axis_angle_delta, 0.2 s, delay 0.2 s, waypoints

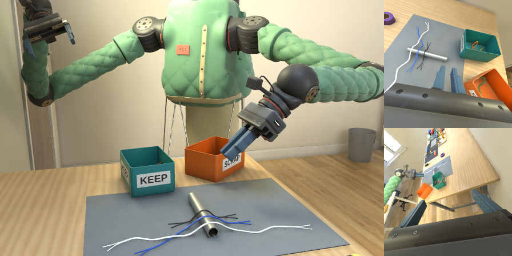R 768 -208 306, 52 65 -55, 58 -74 -33, 110. L 931 373 100, 44 -59 -67, -80 -60 0, 15. Camera 1665 565 352, -91 -34 -25, -35 94 0

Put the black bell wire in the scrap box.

right position: 0.1 0.0 0.0; rotation: 0.71 -0.69 0.13 0.1
left position: 4.2 3.3 -2.0; rotation: -0.78 -0.59 -0.23 6.0; gripper: 1.8
